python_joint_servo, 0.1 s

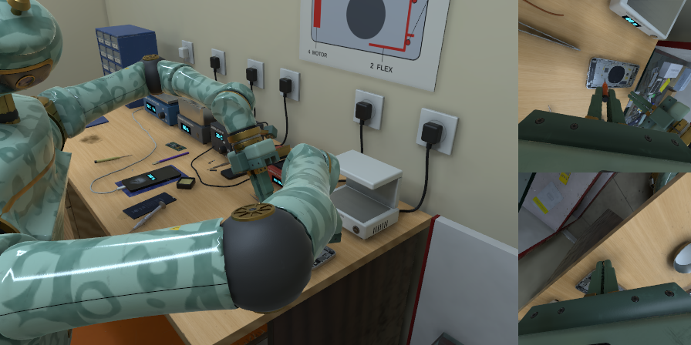R joints 121 24 -107 91 126 -83 5, 583 -75 26, 3 13 -99, -99 14 -1, 2. L joints 118 41 -97 109 -104 68 73, 566 81 78, 20 -44 -88, 36 -80 48, 10. Torso joints 144. Base. Camera 346 -630 529, 24 85 -46, 96 -28 -2
right.servo_j([2.104, 0.420, -1.875, 1.586, 2.205, -1.446, 0.090])
right.gripper.move(0.002)
left.servo_j([2.060, 0.722, -1.701, 1.906, -1.807, 1.181, 1.282])
left.gripper.move(0.010)
torso.move(0.144)
base.move(0.000, 0.000, 0.000)

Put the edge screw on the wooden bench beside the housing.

right.servo_j([2.091, 0.423, -1.879, 1.588, 2.194, -1.440, 0.086])
right.gripper.move(0.004)
left.servo_j([2.060, 0.716, -1.705, 1.901, -1.810, 1.184, 1.282])
left.gripper.move(0.000)
